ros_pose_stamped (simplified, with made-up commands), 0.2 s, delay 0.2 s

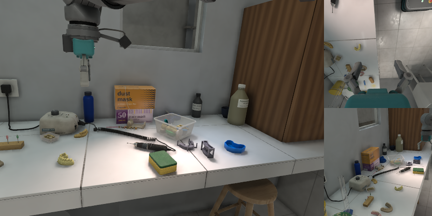R 461 -602 295, 0 0 -100, 0 100 0, 70. Camera 427 -108 377, -29 -92 -27, -96 29 6
pose: {position: {x: 0.4612, y: -0.6022, z: 0.2951}, orientation: {x: 0.000, y: -1.000, z: 0.000, w: 0.000}}
gripper: {position: 0.0698}

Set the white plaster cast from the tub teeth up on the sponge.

pose: {position: {x: 0.4441, y: -0.6146, z: 0.2949}, orientation: {x: -0.031, y: -1.000, z: 0.000, w: 0.000}}
gripper: {position: 0.0418}
